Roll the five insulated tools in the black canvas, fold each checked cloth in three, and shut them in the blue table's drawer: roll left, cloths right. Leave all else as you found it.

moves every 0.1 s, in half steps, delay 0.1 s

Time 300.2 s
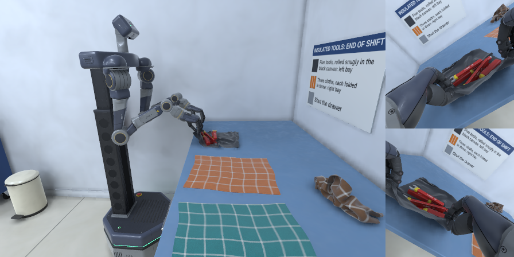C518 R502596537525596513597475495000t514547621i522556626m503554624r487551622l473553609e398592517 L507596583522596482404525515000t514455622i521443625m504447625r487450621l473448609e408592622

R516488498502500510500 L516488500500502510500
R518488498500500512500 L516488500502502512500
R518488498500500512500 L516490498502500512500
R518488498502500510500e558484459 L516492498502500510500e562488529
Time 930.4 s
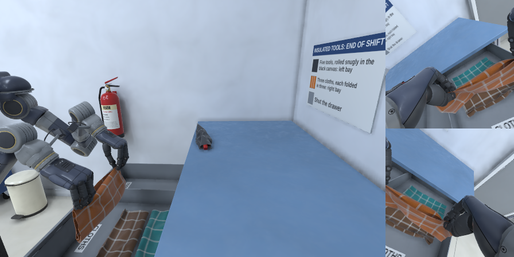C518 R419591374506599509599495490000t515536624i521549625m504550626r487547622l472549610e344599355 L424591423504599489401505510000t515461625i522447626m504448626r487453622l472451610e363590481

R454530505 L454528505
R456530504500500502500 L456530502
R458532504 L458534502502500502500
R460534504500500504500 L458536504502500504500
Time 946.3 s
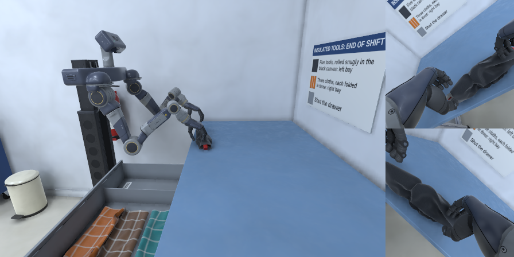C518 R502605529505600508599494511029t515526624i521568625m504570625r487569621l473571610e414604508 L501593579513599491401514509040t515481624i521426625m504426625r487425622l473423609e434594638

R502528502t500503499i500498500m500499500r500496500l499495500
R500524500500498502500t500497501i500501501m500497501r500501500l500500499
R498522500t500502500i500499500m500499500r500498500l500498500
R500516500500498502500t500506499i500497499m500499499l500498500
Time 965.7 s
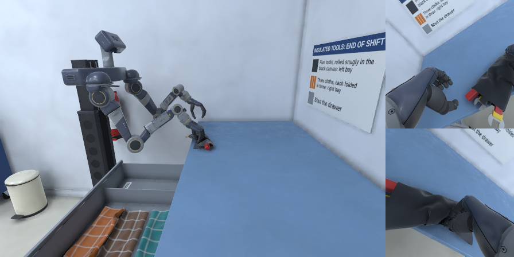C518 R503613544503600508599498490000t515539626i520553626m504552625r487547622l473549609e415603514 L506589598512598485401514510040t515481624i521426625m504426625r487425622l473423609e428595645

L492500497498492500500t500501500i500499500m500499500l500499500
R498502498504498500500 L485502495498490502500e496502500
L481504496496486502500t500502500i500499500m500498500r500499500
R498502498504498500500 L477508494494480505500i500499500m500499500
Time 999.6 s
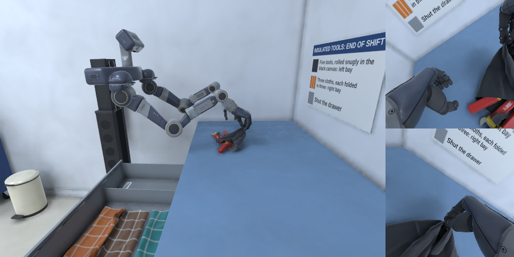C518 R569590530512598513599489491000t513542625i521551626m504553627r487547622l473549609e470581510 L560591585499599487400500509043t515483625i521424626m504424626r488423621l473422610e479576636

hold
hold
hold
hold
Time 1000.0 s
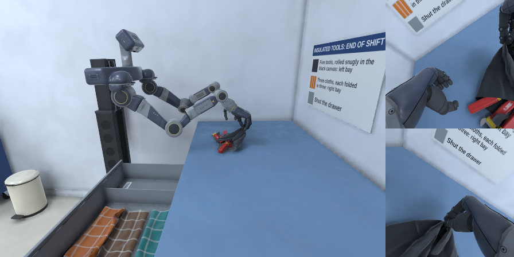C518 R569590530512598513599489491000t513542625i521551626m504553627r487547622l473549609e470581510 L560591585499599487400500509043t515483625i521424626m504424626r488423621l473422610e479576636

hold
hold
hold
hold
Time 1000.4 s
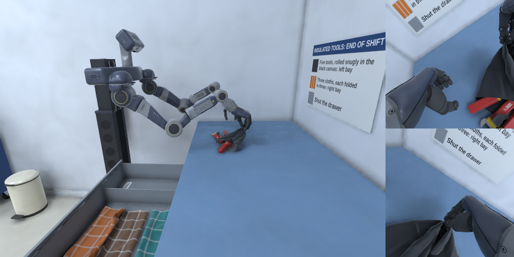C518 R569590530512598513599489491000t513542625i521551626m504553627r487547622l473549609e470581510 L560591585499599487400500509043t515483625i521424626m504424626r488423621l473422610e479576636

hold
hold
hold
hold
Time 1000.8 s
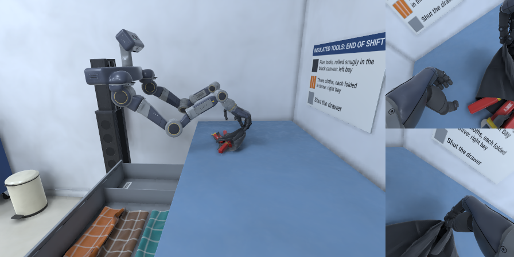C518 R569590530512598513599489491000t513542625i521551626m504553627r487547622l473549609e470581510 L560591585499599487400500509043t515483625i521424626m504424626r488423621l473422610e479576636

hold
hold
hold
hold
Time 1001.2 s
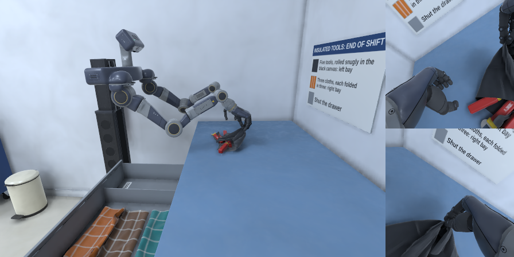C518 R569590530512598513599489491000t513542625i521551626m504553627r487547622l473549609e470581510 L560591585499599487400500509043t515483625i521424626m504424626r488423621l473422610e479576636

hold
hold
hold
hold
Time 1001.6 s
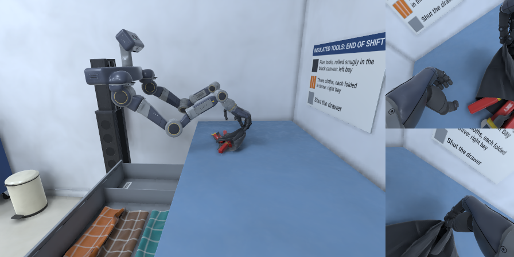C518 R569590530512598513599489491000t513542625i521551626m504553627r487547622l473549609e470581510 L560591585499599487400500509043t515483625i521424626m504424626r488423621l473422610e479576636

hold
hold
hold
hold
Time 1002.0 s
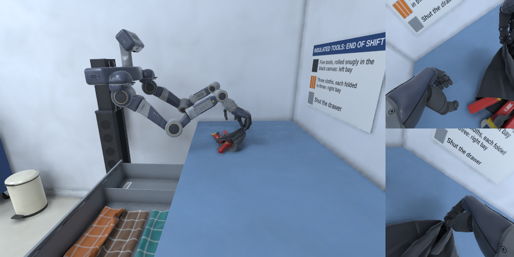C518 R569590530512598513599489491000t513542625i521551626m504553627r487547622l473549609e470581510 L560591585499599487400500509043t515483625i521424626m504424626r488423621l473422610e479576636

hold
hold
hold
hold
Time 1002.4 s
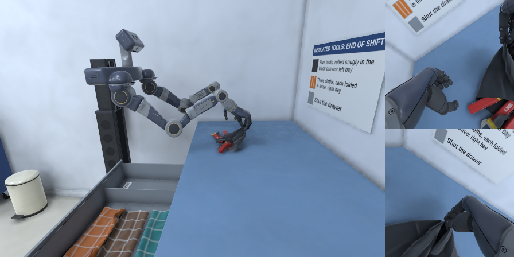C518 R569590530512598513599489491000t513542625i521551626m504553627r487547622l473549609e470581510 L560591585499599487400500509043t515483625i521424626m504424626r488423621l473422610e479576636

hold
hold
R498496500t505526489i499485494m501491495
R500492500500500498500t505528488i498484493m501490495
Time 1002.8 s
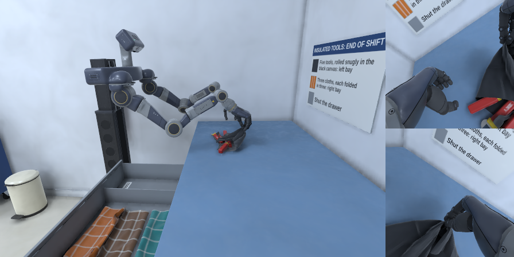C518 R569590530512598513599489491000t513542625i521551626m504553627r487547622l473549609e470581510 L560591585499599487400500509043t515483625i521424626m504424626r488423621l473422610e479576636

R502486500500500496500t504529487
R504482502499500494500i493488495
R506480501499500494500
R506478501499500494500
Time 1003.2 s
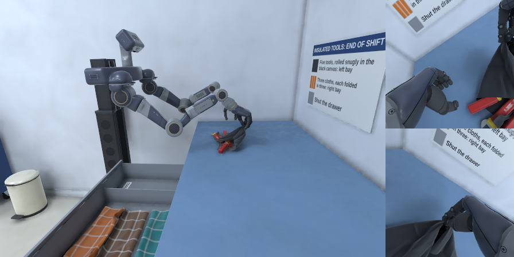C518 R570588531514598512599487491000t514543625i527548625m504553627r487547622l473549609e470580510 L560591585499599487400500509043t515483625i521424626m504424626r488423621l473422610e479576636

R508476501499500492500
R508476501499500492500
R508476501499502492500
R508476501499502492500
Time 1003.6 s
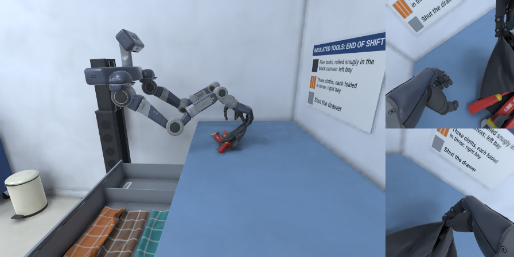C518 R572583531519597512598482491000t514543625i527548625m504553627r487547622l473549609e471579510 L560591585499599487400500509043t515483625i521424626m504424626r488423621l473422610e479576636

R508476501499500492500
R508476499501500492500
R508474499501500492500
R508474499499500490500
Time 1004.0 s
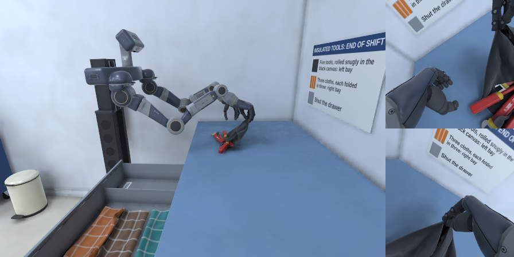C518 R575579532525596512597476490000t514543625i527548625m504553627r487547622l473549609e472578511 L560591585499599487400500509043t515483625i521424626m504424626r488423621l473422610e479576636

R508476501499500490500
R508476501499500490500
R508476501499500490500
R508476501499500490500
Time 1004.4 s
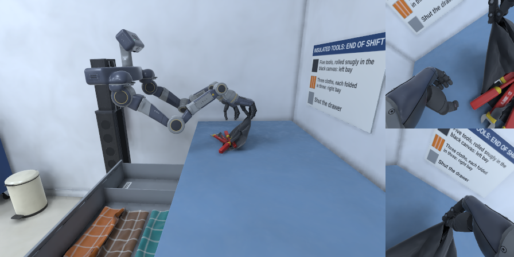C518 R577574532532594511595469491000t514543625i527548625m504553627r487547622l473549609e473576511 L560591585499599487400500509043t515483625i521424626m504424626r488423621l473422610e479576636

R506478499499500492500
R504482500499500494500
R504486500499500494500
R502490500
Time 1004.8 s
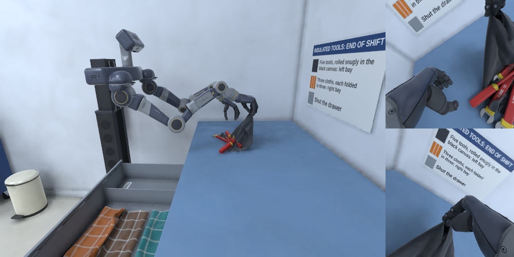C518 R580569532537592510593464491000t514543625i527548625m504553627r487547622l473549609e474576511 L560591585499599487400500509043t515483625i521424626m504424626r488423621l473422610e479576636

hold
hold
hold
hold
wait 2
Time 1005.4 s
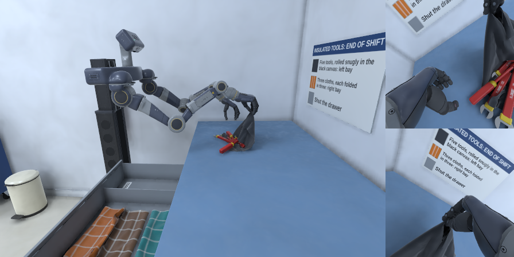C518 R580568532538592510592463491000t514543625i527548625m504553627r487547622l473549609e474575511 L560591585499599487400500509043t515483625i521424626m504424626r488423621l473422610e479576636

hold
hold
hold
hold
hold
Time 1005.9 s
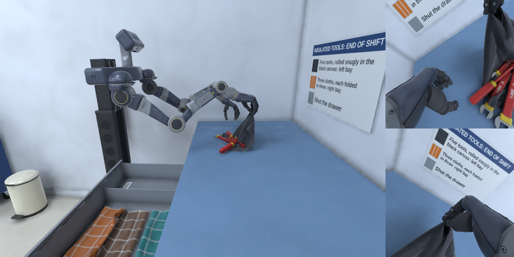C518 R580568532538592510592463491000t514543625i527548625m504553627r487547622l473549609e474575511 L560591585499599487400500509043t515483625i521424626m504424626r488423621l473422610e479576636

hold
hold
hold
hold
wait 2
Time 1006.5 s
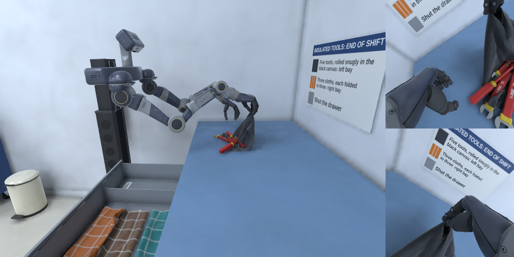C518 R580568532538592510592463491000t514543625i527548625m504553627r487547622l473549609e474575511 L560591585499599487400500509043t515483625i521424626m504424626r488423621l473422610e479576636

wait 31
R498494500500500498500
R500492500
R500488500500500496500
R502486502499500494500
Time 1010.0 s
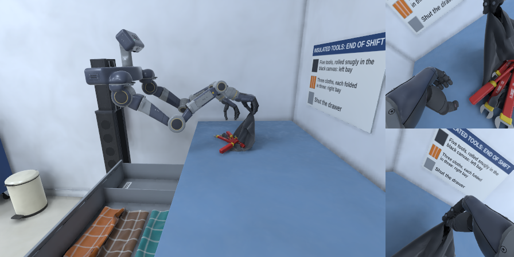C518 R581568532539592510592462491000t514543625i527548625m504553627r487547622l473549609e474575511 L560591585499599487400500509043t515483625i521424626m504424626r488423621l473422610e479576636

R504484502499500494500
R504480502499500492500
R504478502499500492500
R502480504499500492500
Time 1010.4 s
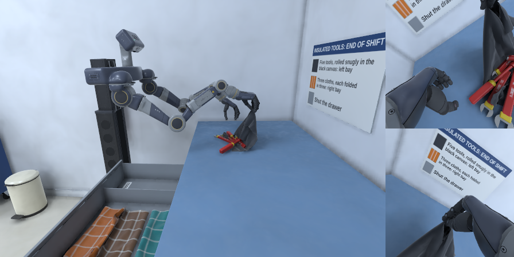C518 R582565533543590510590458491000t514543625i527548625m504553627r487547622l473549609e474575511 L560591585499599487400500509043t515483625i521424626m504424626r488423621l473422610e479576636

R502480504499500492500
R504478504499500492500
R504478504499500492500
R504480504499500492500
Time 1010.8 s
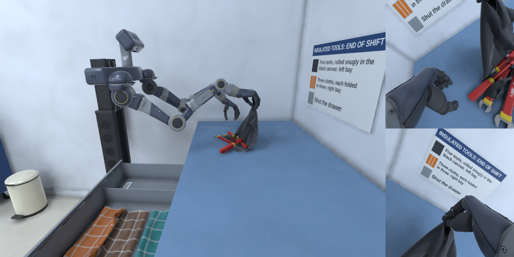C518 R584560534548587509588453491000t514543625i527548625m504553627r487547622l473549609e475574511 L560591585499599487400500509043t515483625i521424626m504424626r488423621l473422610e479576636

R504478502499500492500
R502480502499500492500
R502480504499500492500
R502480504501500494500
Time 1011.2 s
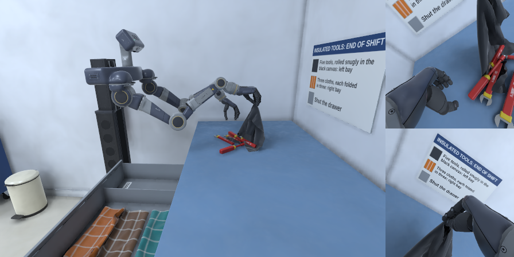C518 R585556534553584509585448492000t514543625i527548625m504553627r487547622l473549609e475573512 L560591585499599487400500509043t515483625i521424626m504424626r488423621l473422610e479576636

R504480502499500494500
R504480502499500494500
R502480504499500494500
R500484502499500494500
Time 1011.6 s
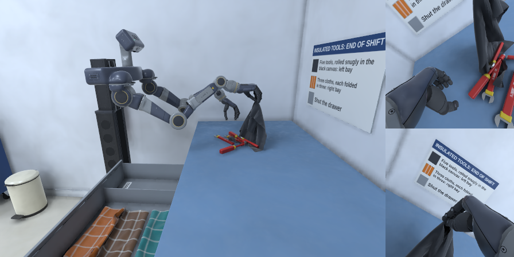C518 R587552535557582508582444492000t514543625i527548625m504553627r487547622l473549609e476572512 L560591585499599487400500509043t515483625i521424626m504424626r488423621l473422610e479576636

R500488500
R500492500500500496500
R498494500
hold
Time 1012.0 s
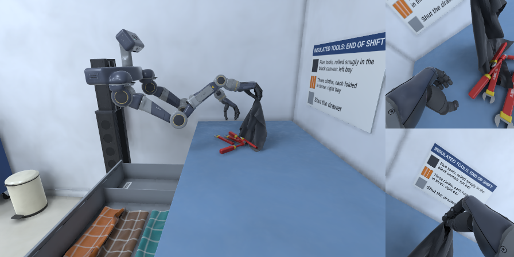C518 R588550536559580508580441492000t514543625i527548625m504553627r487547622l473549609e476571513 L560591585499599487400500509043t515483625i521424626m504424626r488423621l473422610e479576636

hold
hold
hold
hold
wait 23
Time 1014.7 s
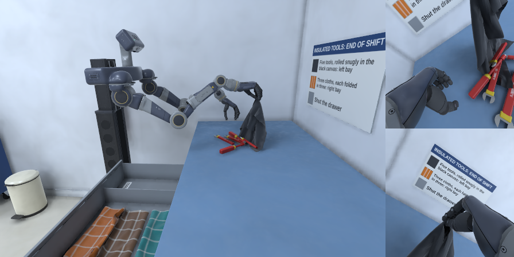C518 R588550536560580508580441492000t514543625i527548625m504553627r487547622l473549609e476571513 L560591585499599487400500509043t515483625i521424626m504424626r488423621l473422610e479576636

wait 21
R496496498
R496492498
R496488498500500498500
R494484501
R494480501500500496500
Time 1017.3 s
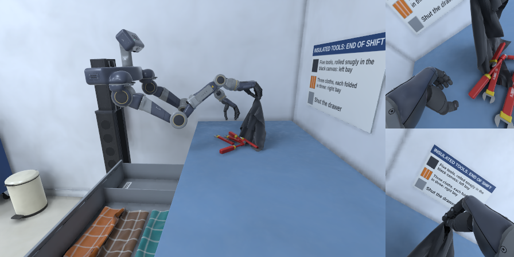C518 R587548536560580508580440492000t514543625i527548625m504553627r487547622l473549609e476571513 L560591585499599487400500509043t515483625i521424626m504424626r488423621l473422610e479576636

R494478501
R494480501500500496500
R494480501499500494500
R494478501
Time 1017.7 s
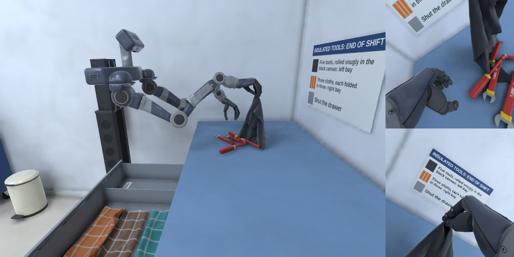C518 R587544536562578508578438493000t514543625i527548625m504553627r487547622l473549609e477570513 L560591585499599487400500509043t515483625i521424626m504424626r488423621l473422610e479576636

R494478501500500496500
R496478500500500496500
R496478500500500496500
R496478498500500496500
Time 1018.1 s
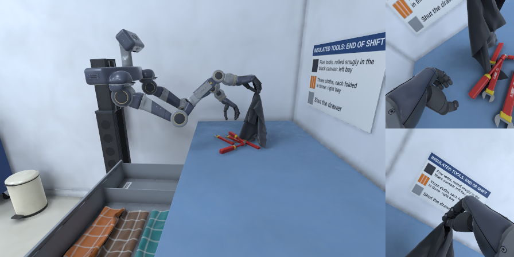C518 R586540537565576507576436493000t514543625i527548625m504553627r487547622l473549609e477569513 L560591585499599487400500509043t515483625i521424626m504424626r488423621l473422610e479576636

R496478498501500494500
R498478498
R498478500500500496500
R496478500500500496500
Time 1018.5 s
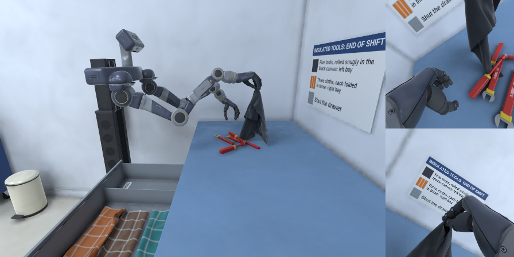C518 R586535537567574508574434492000t514543625i527548625m504553627r487547622l473549609e478568513 L560591585499599487400500509043t515483625i521424626m504424626r488423621l473422610e479576636

R496478500499500494500
R496480500
R496484500500500496500
R498490500
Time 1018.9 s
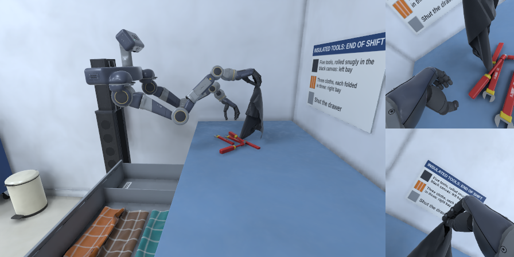C518 R586531537569572507572431493000t514543625i527548625m504553627r487547622l473549609e478566513 L560591585499599487400500509043t515483625i521424626m504424626r488423621l473422610e479576636

R498492500
hold
hold
hold
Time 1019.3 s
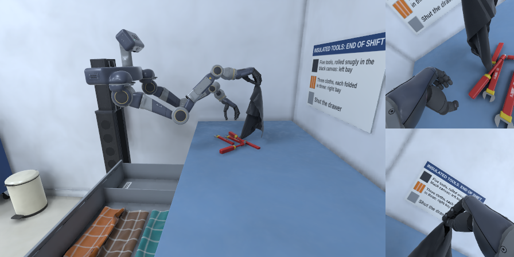C518 R586530537570571507572431493000t514543625i527548625m504553627r487547622l473549609e479565513 L560591585499599487400500509043t515483625i521424626m504424626r488423621l473422610e479576636

hold
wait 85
R496496498 L498496498
R496486498e502486496 L498486498e502486498
R498470498e502470496 L498470500e502470498
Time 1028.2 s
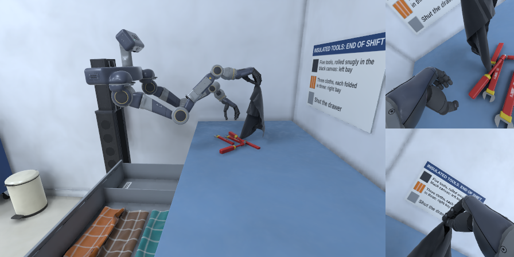C518 R586529537570571507572431493000t514543625i527548625m504553627r487547622l473549609e479565513 L560590585499599487400500509043t515483625i521424626m504424626r488423621l473422610e479576636

R498456498e502456498 L498456500e502458498
R496448498e502450500 L496448500e504452498
R496448498e502450502 L496448498e504452498
R498452498e502452502 L498452498e504454498
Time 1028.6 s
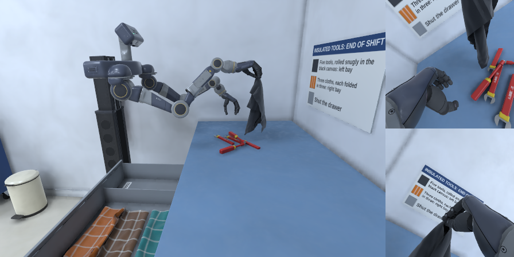C518 R586519537570571507572431493000t514543625i527548625m504553627r487547622l473549609e479557513 L560580586499599487400500509043t515483625i521424626m504424626r488423621l473422610e479568636

R498456500e502456500 L498456498e504456498
R498460498e500460500 L498460500e502460498
R496466498e498464500 L498466500e500462498
R496478498e496472498 L498478498e496470498
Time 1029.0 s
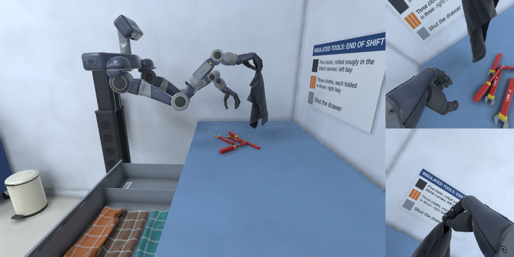C518 R586510537570571507572431493000t514543625i527548625m504553627r487547622l473549609e479547513 L560571585499599487400500509043t515483625i521424626m504424626r488423621l473422610e480559636

hold
R498498498
L498498500
hold
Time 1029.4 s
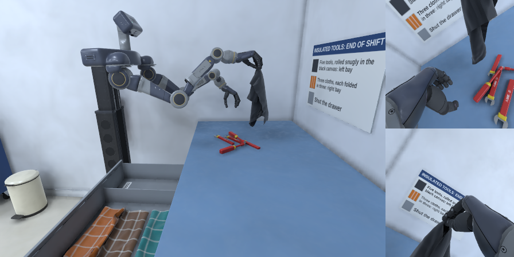C518 R586509537570571507572431493000t514543625i527548625m504553627r487547622l473549609e479544513 L560570585499599488400500509043t515483625i521424626m504424626r488423621l473422610e479555636

hold
hold
hold
hold
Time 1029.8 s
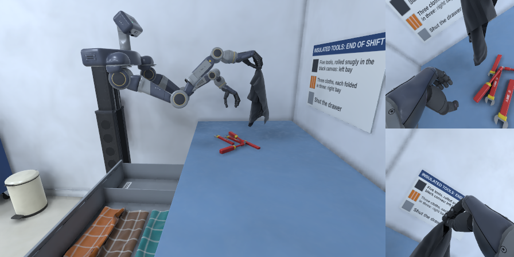C518 R586509537570571507572431493000t514543625i527548625m504553627r487547622l473549609e479544513 L560569585499599487400500509043t515483625i521424626m504424626r488423621l473422610e479555636

hold
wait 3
B496499500
B487497500
B475494500
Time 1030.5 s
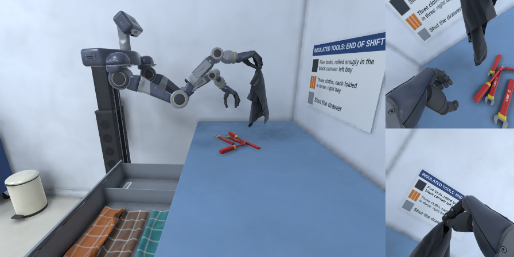C518 R586509537570571507572431493000t514543625i527548625m504553627r487547622l473549609e478544513 L560570585498599487400500509043t515483625i521424626m504424626r488423621l473422610e478555636

B463492500
B453490500
B446488499
B441486499
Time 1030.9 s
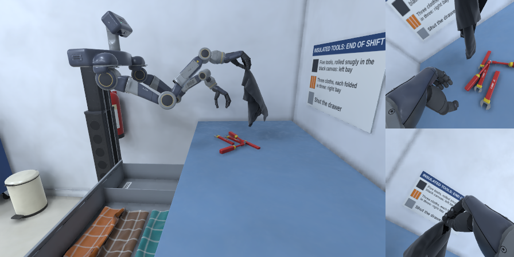C518 R567508535570571507572431493000t514543625i527548625m504553627r487547622l473549609e463544511 L541569583499599487400500509043t515483625i521424626m504424626r488423621l473422610e463555634

B439486500
B439486500
B441487500
B446488500
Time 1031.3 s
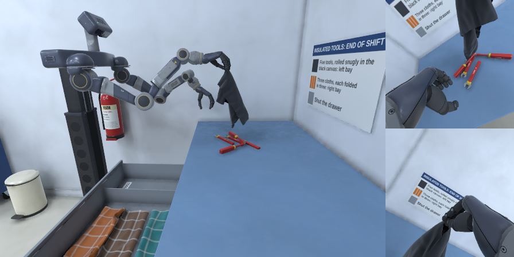C518 R540508531570571507572431493000t514543625i527548625m504553627r487547622l473549609e436544507 L514569579499599487400500509043t515483625i521424626m504424626r488423621l473422610e436555630

B453490500
B462491500
B472494500
B484496500
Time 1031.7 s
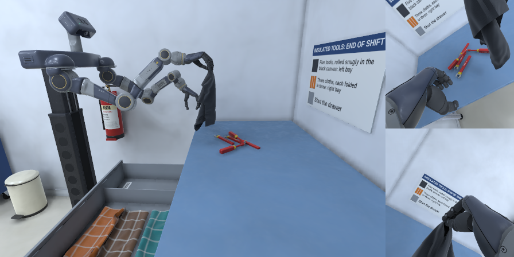C518 R520508528570571507571430493000t514543625i527548625m504553627r487547622l473549609e414544505 L494569577499599487400500509043t515483625i521424626m504424626r488423621l473422610e415555628

B494497500
B497493500
B493485500
B487475499
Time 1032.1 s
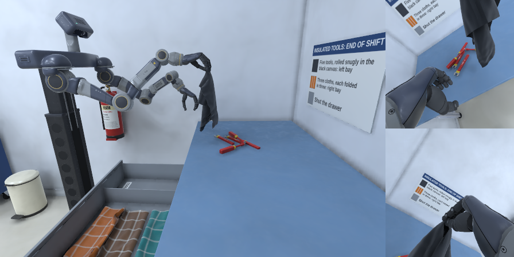C518 R518509527569572507572431493000t514543625i527548625m504553627r487547622l473549609e409544503 L492570575498599487400499509043t515483625i521424626m504424626r488423621l473422610e410555626

B482466499
B478459499
B474453500
B472447500
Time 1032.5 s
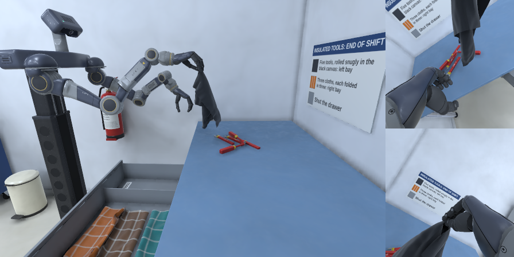C518 R506508510570571507571430492000t514543625i527548625m504553627r487547622l473549609e401544489 L481569559499599488400500510043t515483625i521424626m504424626r488423621l473422610e401555613

B471444500
B470442499
B469441499
B470442500
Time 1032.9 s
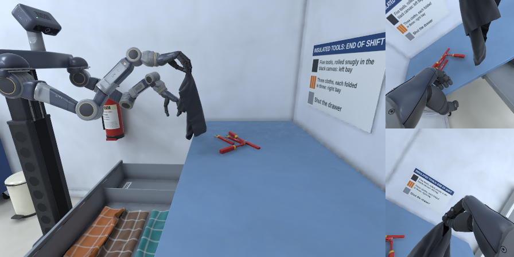C518 R491509487570571507572431493000t514543625i527548625m504553627r487547622l473549609e385544466 L466569536499599487400500510043t515483625i521424626m504424626r488423621l473422610e386555590

B471445500
B473448499
B476453499
B479460500
